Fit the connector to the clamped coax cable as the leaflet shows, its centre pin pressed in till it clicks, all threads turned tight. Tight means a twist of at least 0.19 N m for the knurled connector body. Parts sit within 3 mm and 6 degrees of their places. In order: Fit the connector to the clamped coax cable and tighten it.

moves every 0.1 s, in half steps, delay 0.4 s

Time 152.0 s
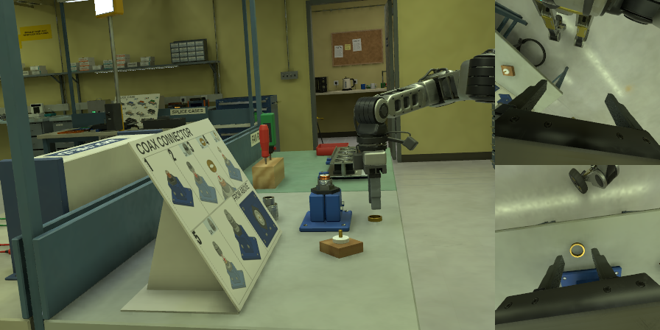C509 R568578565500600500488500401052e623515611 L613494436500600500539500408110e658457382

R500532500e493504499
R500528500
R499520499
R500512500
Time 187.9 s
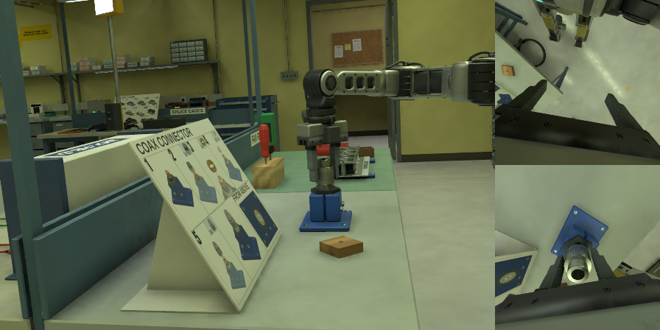C509 R540561566500600500581500558049e599510607 L613494436500600500539500408110e658457382

R500500500500420500486
R500500500501456501500
R500500500500492500500
R500500500500532500500
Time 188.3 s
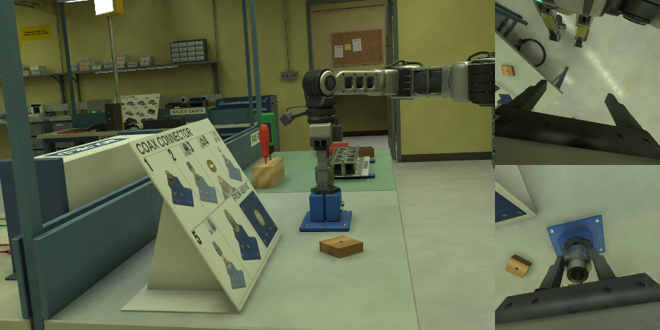C509 R540560566500600500511500599049e599509607 L613494436500600500539500408110e658457382

R500500500500566500500
R500500500500590500493
R500502500500606500504
R500502500500612500500
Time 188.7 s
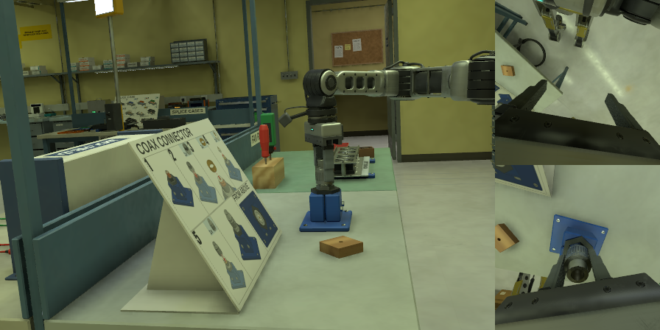C509 R540560566500600500476500597041e599510607 L613494436500600500539500408110e658457382

R500502500500614500500
R500502500500614500500
R500502500500614500500e500506500 Le500498500
R500502500500614500500
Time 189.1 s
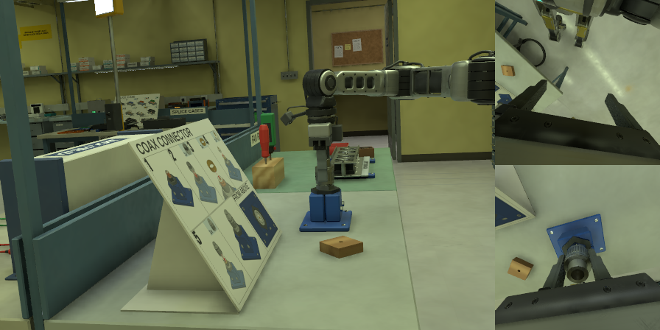C509 R540560566500600500536500593041e599510607 L613494436500600500539500408110e658457382

R499500499500614500500
R499502499500614500500
R499502499500614500500
R499502499500614500500
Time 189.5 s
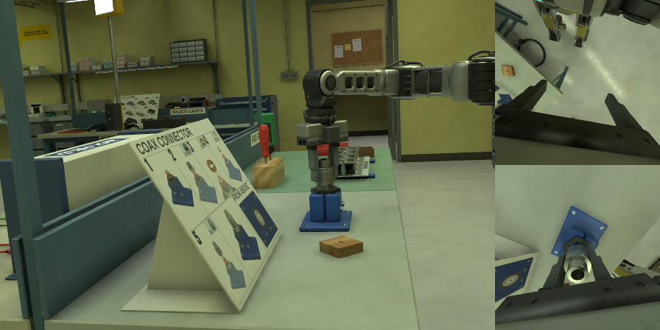C509 R540561566500600500593500536041e599510607 L613494436500600500539500408110e658457382

R499502499500614500500
R499502499500614500500
R499502499500614500500e500504500
R497502500500614500500
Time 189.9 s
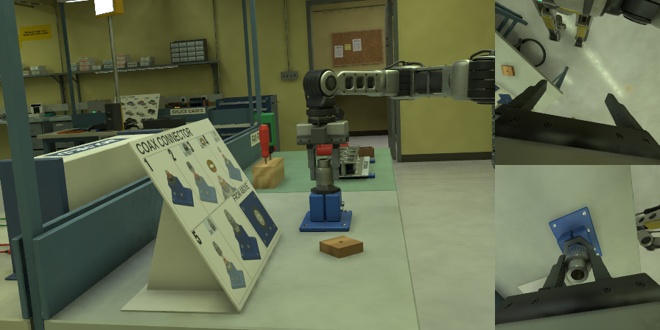C509 R540561566500600500589500455041e599510607 L613494436500600500539500408110e658457382

R497502500500614500500
R497502500500614500500
R497502500499614501500
R497502500499614501500
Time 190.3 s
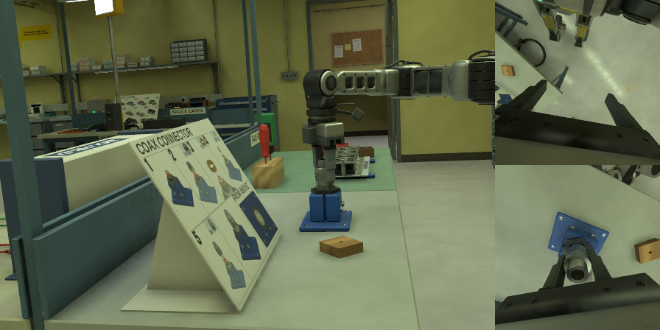C509 R540561566500600500526500404041e599510607 L613495436500600500539500408110e658457382

R497502500500614500500e500506500 Le500498500
R499502501500614500500
R499502501500614500500
R499502501500614500500
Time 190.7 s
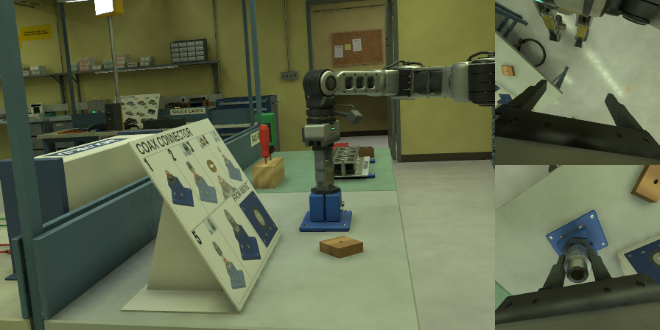C509 R540561566500600500446500416041e599509607 L613494436500600500539500408110e658457382

R499502501500612500500
R499502501501600501500
R499502501500582500500
R499500501500548500500
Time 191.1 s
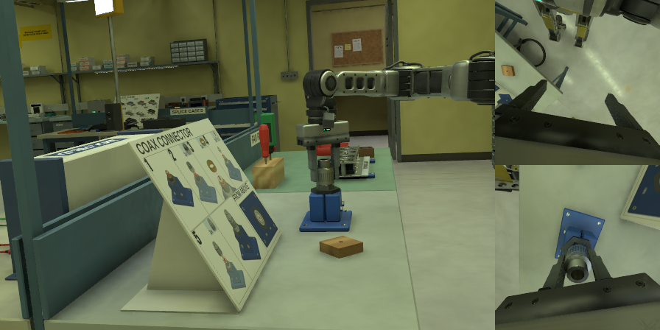C509 R540561565500600500401500483041e599510607 L613494436500600500539500408110e658457382

hold
hold
hold
R499500501500498500510
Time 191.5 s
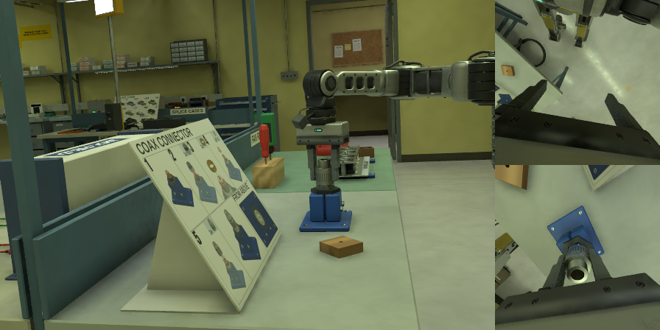C509 R540561566500600500415500553041e599510607 L613494436500600500539500408110e658457382

R499500501500492500508
R500500500501464501500
R501500499501434501500
R500500500500410500500
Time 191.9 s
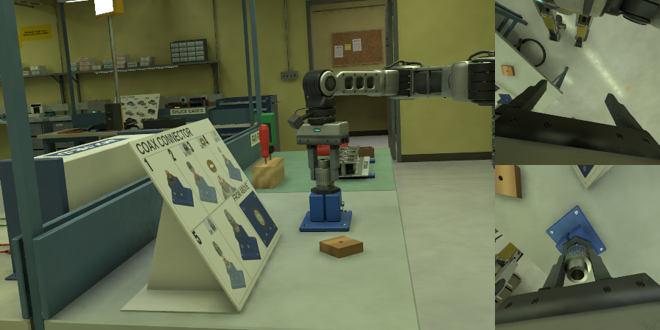C509 R540561566500600500419500559041e599509607 L613494436500600500539500408110e658457382

R500502500500394500500e500506500 Le500498500
R500502500500388500500
R500500500500386500500
R501500501501386499500
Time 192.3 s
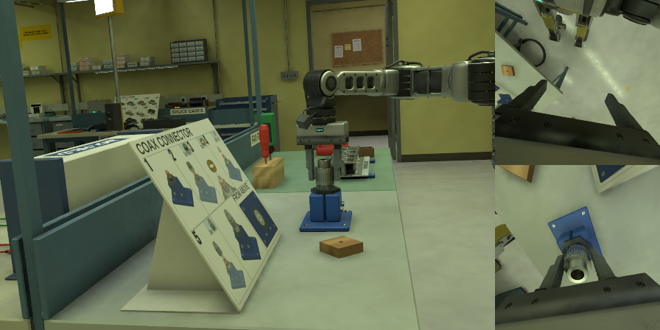C509 R540561566500600500404500529049e599509607 L613494436500600500539500408110e658457382

R500500500500386500500
R500500500500386500500
R500500500500386500500
R500500500500386500500
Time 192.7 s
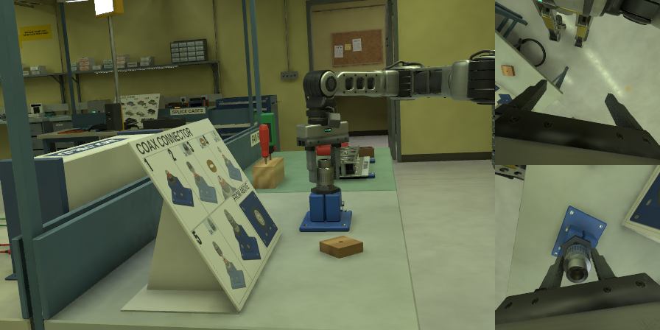C509 R540561566500600500414500450049e599510607 L613494436500600500539500408110e658457382

R500500500500388500500e499506499 Le499500499
R500500500500388500500
R500498500500386500500
R500500500501386499500
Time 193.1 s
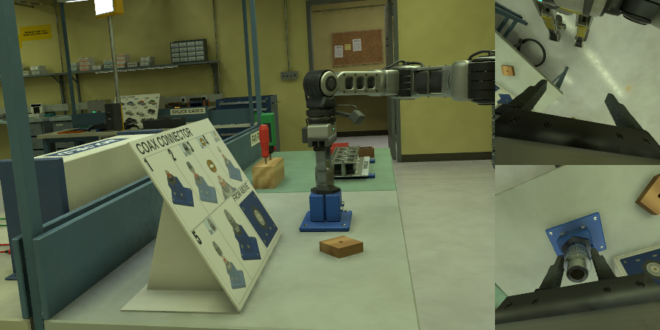C509 R540561566500600500480500402049e599509607 L613494436500600500539500408110e658457382

R500500500501386501500
R500502500501386501500
R500500500500386500500
R500500500500386500500
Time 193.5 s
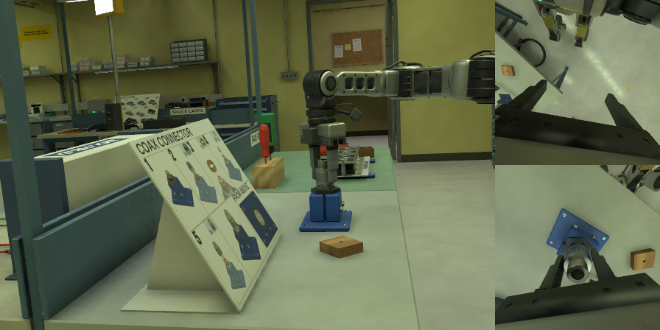C509 R540561566500600500559500419049e599510607 L613494436500600500539500408110e658457382

R500500500500386500500e500504500
R500500500500386500500
R500500500500386500500
R500500500501386501500
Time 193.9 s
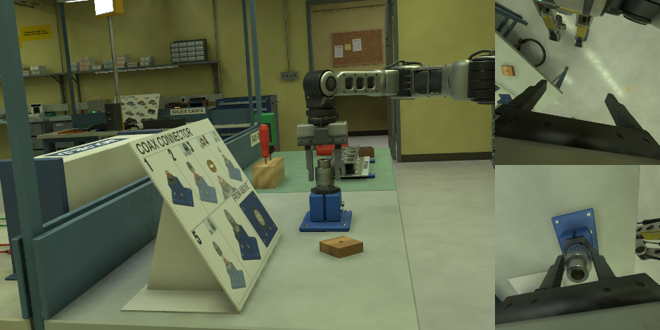C509 R540561566500600500599500489049e599509607 L613494436500600500539500408110e658457382

R500500500501388501500
R500500500500388500500
R500500500500388500500
R500500500500400500500e499506499 Le500498500
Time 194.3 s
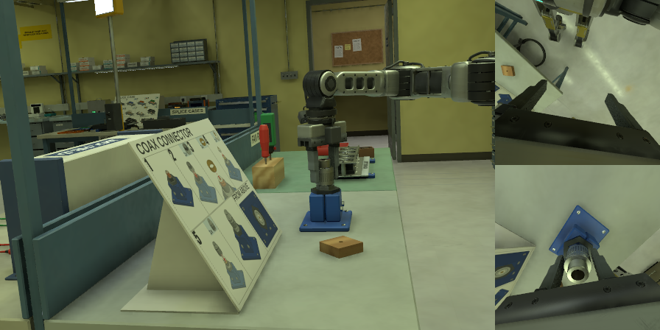C509 R540561566500600500574500567049e599510607 L613494436500600500539500408110e658457382

R500500500500418500486
R500498500500454500500
R500500500500492500500
R500500500500534500500
